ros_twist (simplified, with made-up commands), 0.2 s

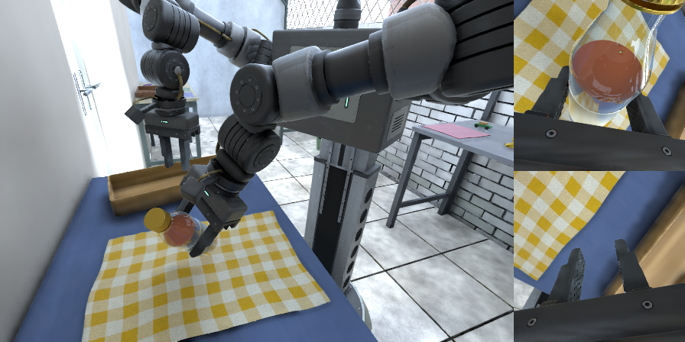R 477 -153 178, 1 0 -100, 42 -91 1, 35. L 569 25 126, 40 -35 -85, -3 -93 37, 57. Base. Camera 743 358 439, -65 -61 -45, -69 72 2

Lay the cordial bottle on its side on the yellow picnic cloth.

right_twist: {linear: {x: -0.130, y: 0.129, z: -0.071}, angular: {x: 0.01, y: 0.01, z: 0.55}}
right_gripper: {position: 0.035}
left_twist: {linear: {x: -0.099, y: 0.007, z: -0.059}, angular: {x: -0.14, y: 0.88, z: 0.70}}
left_gripper: {position: 0.047}
cmd_vel: {linear: {x: 0.000, y: 0.000}, angular: {z: 0.00}}
